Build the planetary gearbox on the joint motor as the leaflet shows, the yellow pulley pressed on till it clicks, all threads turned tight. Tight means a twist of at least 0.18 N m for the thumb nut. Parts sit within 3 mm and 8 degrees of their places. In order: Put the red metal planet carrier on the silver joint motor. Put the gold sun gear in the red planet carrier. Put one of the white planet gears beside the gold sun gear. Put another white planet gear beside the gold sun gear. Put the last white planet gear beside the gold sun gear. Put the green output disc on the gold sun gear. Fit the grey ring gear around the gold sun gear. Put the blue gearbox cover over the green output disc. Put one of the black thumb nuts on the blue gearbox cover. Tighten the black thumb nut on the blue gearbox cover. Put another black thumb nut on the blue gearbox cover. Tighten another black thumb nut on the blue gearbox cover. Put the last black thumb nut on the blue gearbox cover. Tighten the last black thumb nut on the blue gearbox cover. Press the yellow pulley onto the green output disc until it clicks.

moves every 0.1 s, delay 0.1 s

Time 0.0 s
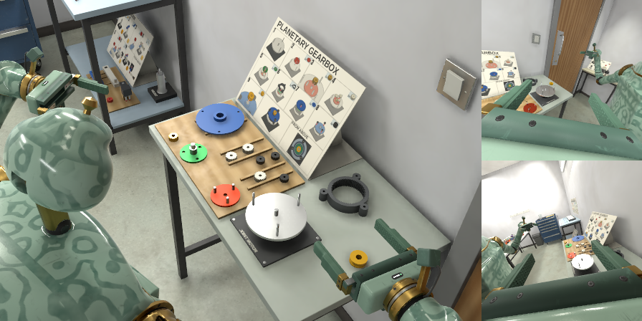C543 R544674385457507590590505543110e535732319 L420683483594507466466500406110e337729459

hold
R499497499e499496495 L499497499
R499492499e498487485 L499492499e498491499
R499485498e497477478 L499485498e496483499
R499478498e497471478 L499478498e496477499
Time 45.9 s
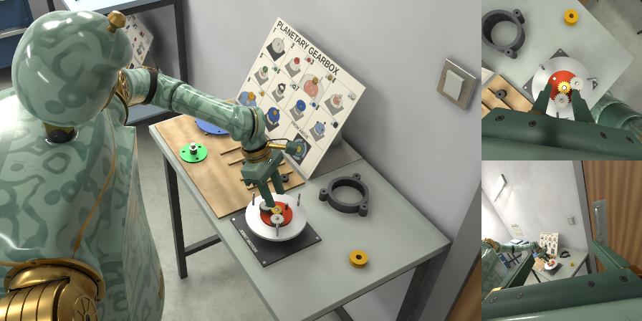C543 R535639316533507594594505467110e463683262 L523742471536592483457500410038e441691517

L488506559501465499500e477475513
L488507560501464499500e480477511
L487508560501464500500e484482508
L487508559501465500500e487488504
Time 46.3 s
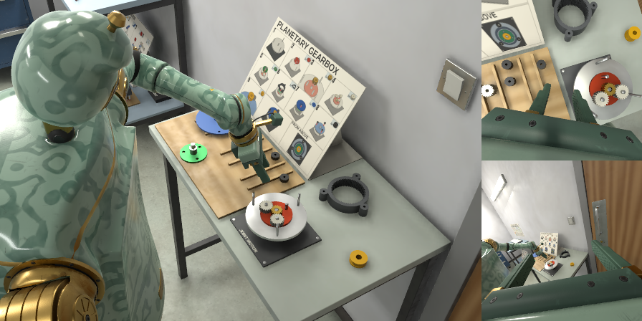C543 R535639316533507594594505467110e463683262 L518744496540592503507500400042e431681522

L486508559501465500500e489492502
L485509559501464500500e491500499
L485511558501465500500
L486513554501466500500
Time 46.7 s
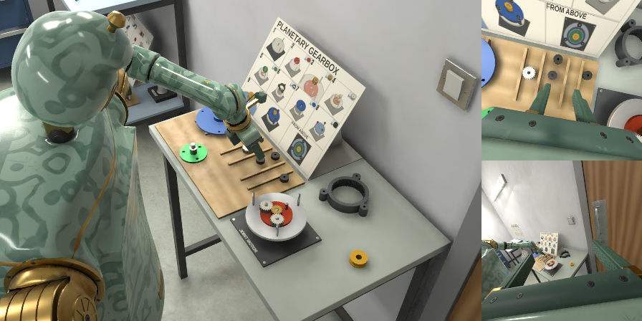C543 R535639316533507594594505467110e463683262 L513748520534591522555500416042e426677524

L487515548502470500500
L492517530502480500500
L495518513501490500500
L498511503
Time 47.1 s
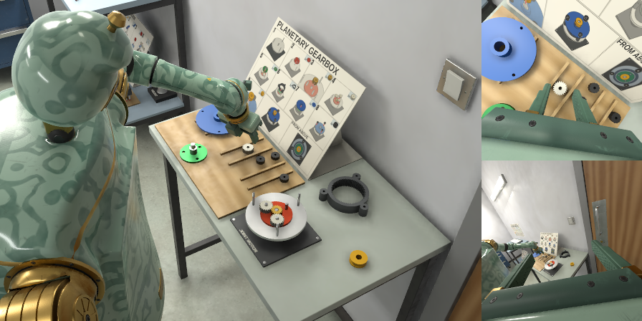C543 R535639316533507594594505467110e463683262 L507755540522591535584500446042e426683521

hold
L500500499500500500500
hold
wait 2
L504508501
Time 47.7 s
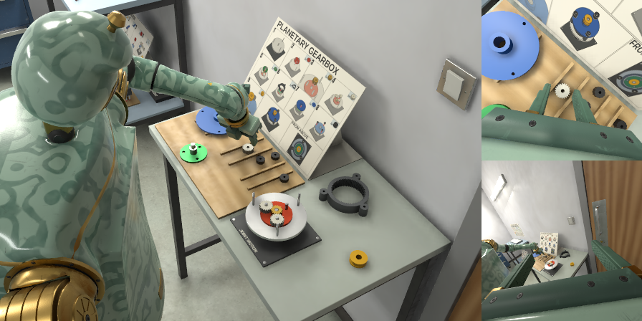C543 R535639316533507594594505467110e463683262 L507757540522591535585500448042e426684521

L507516502
L505516502
L502511501
L500505500
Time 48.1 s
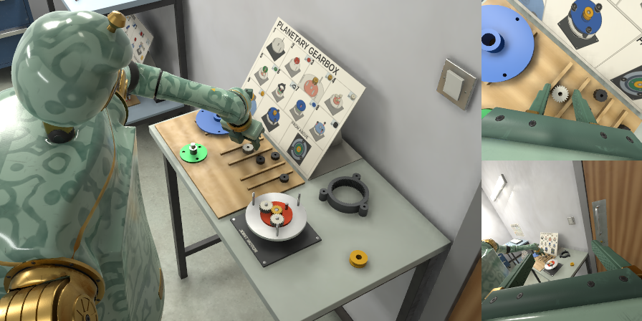C543 R536639316533507594594505467110e463683262 L509762540521591535585500448042e428688519

hold
hold
L500500500500500500475
hold
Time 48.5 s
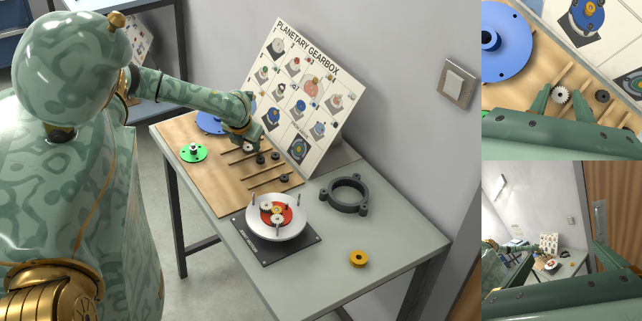C543 R535639316533507594594505467110e463683262 L509763540522591535585500448040e429689518

hold
hold
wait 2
L499490500e498497502
L500480498500501500500
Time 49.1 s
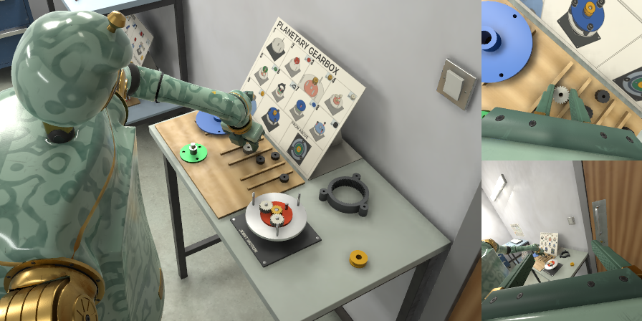C543 R535639316533507594594505467110e463683262 L509763540521591535585500448029e429689518

L505475485500505500500
L510475470500510500500
L513478459500514500500
L515482454500515500500
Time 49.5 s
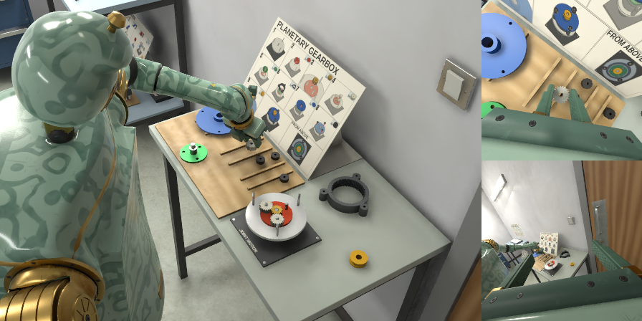C543 R535639316533507594594505467110e463683262 L512753532525591534580500440029e428685520

L516485452500515500500e510510495
L517486451499515500500e512514493
L517486450499516500500e515515492
L516487450500515500500e517517490
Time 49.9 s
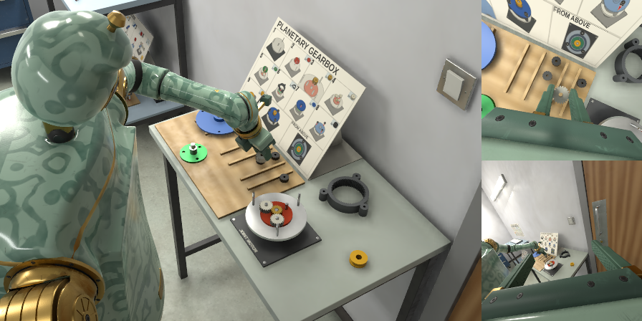C543 R535639316533507594594505467110e463683262 L520746509532591526562500422029e434689518

L516488449500515500500e520518488
L516488449499515500500e522519486
L516489450499516500500e523519484
L516490450500515500500e525519481
